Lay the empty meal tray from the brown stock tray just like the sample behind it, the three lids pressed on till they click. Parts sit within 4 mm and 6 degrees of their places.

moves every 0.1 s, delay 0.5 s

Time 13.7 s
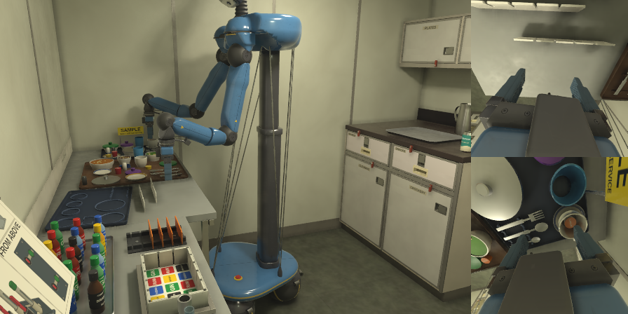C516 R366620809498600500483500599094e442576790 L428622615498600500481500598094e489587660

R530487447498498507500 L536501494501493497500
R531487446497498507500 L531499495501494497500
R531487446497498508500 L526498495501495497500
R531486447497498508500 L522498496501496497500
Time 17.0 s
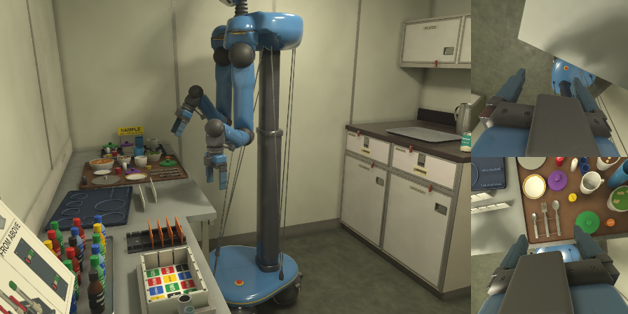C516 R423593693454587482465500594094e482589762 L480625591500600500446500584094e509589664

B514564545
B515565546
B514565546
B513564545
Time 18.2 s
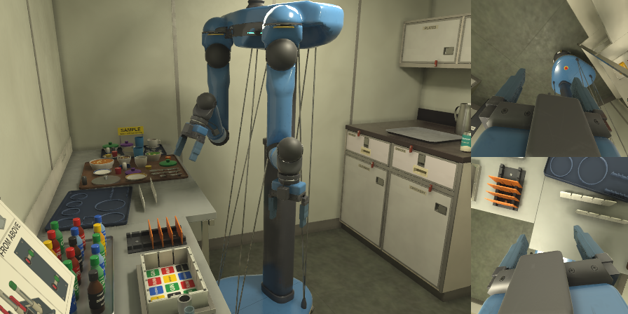C516 R451593580463587467432500574094e479589668 L542626508500600500418500558094e540589588

B504514510
B502506505
hold
hold
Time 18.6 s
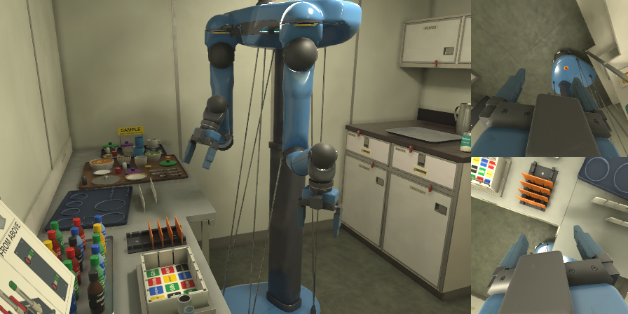C516 R464593556466587464426500567094e484589645 L561626492500600500413500550094e553589570

hold
hold
hold
R493502503500503499460 B500500500
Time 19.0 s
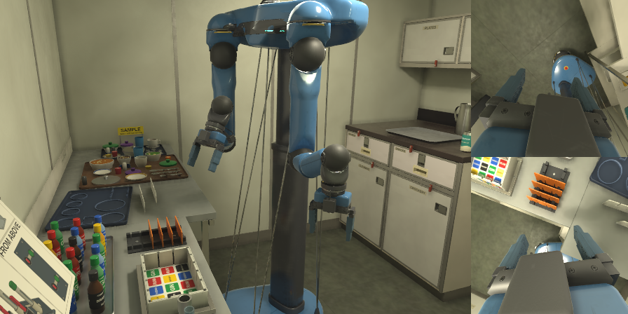C516 R468593549467587463424500565094e487589637 L567626488500600500412500548094e558589565

R482504509500506497460
R467508518499511494460
R454511524498516493500
R448512527497518492460
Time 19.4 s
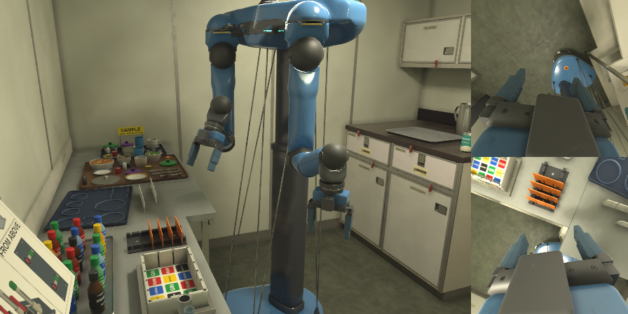C516 R467593550468587462424500565094e486589637 L566626489500600500412500548094e557589565

R447513528497519492460
R447513530496519492460
R448514532495520492466
R450514536494521492500
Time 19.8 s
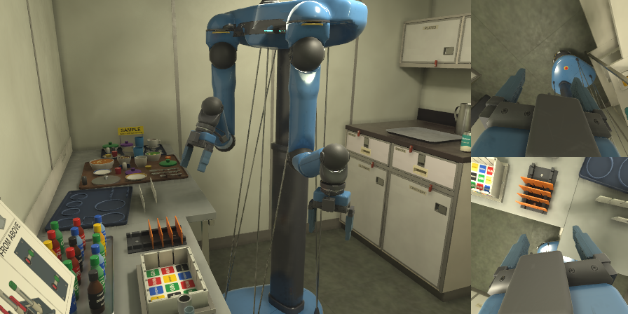C516 R457596556469589465433506574083e486589640 L566626489500600500412500548094e557589565

R452514539494521492500
R454515542493521493500
R458515545492521494500
R463515548491521494500
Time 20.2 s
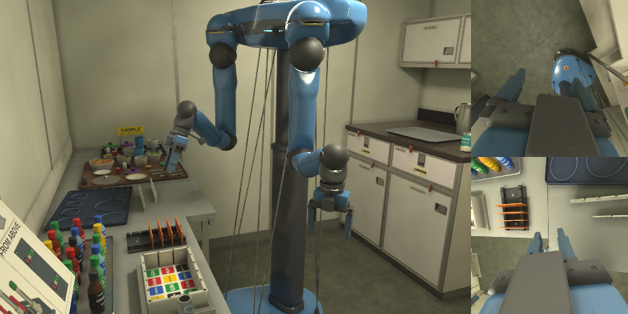C516 R434602569471591469458518589025e488589644 L566626489500600500412500548094e557589565

R466515551491521495500
R471515554491521496500
R475514556490521497500
R479514558490521498500
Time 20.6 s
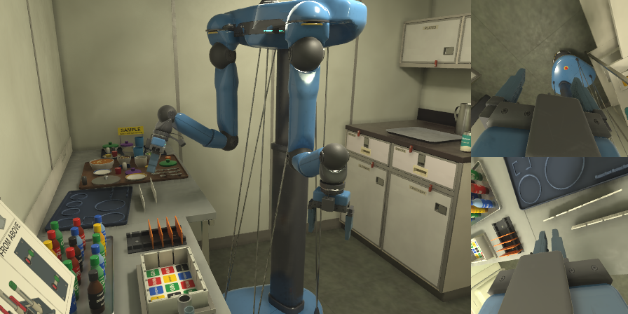C516 R416607584473591468486529595013e490589644 L566626489500600500412500548094e557589565

R484514560490520499500
R489514561491519500500
R493514561491518501500
R496513561491518501500
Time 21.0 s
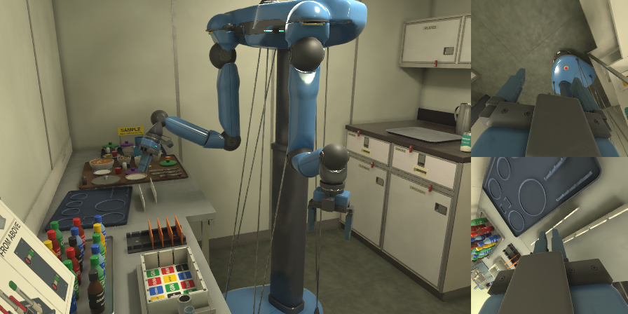C516 R400615609469588463522544587013e493589643 L566626489500600500412500548094e557589565

R499512560492517502500
R501511555493515502500
R502510548494513502500
R502508541496510502500
